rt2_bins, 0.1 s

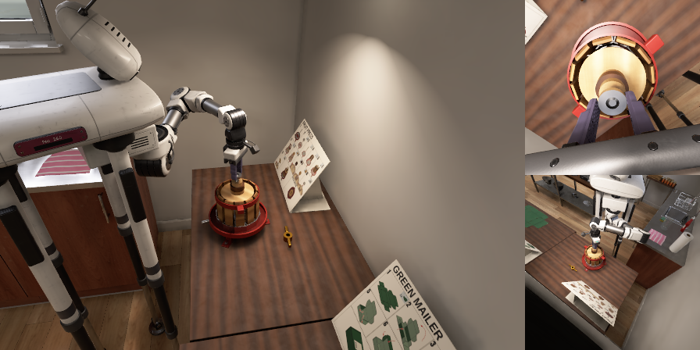R 507 -111 1050, 0 0 -100, -85 -53 0, 37. Base. Camera -40 -949 1730, 52 64 -57, 79 -62 2

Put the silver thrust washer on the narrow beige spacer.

0 128 128 124 128 128 128 192 128 128 128
